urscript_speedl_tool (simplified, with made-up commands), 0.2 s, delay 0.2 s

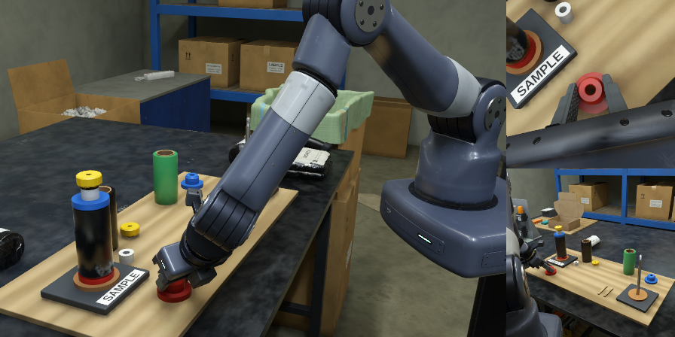R -119 469 755, -41 75 51, 78 -1 63, 34. Base. Camera 509, 1 33 94, 100 -3 0

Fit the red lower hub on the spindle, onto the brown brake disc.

speedl(in_tool([0.086, 0.028, -0.075, -0.09, -0.06, 0.21]), a=5)
rq_move(255)
set_base([0.000, 0.000, 0.00])
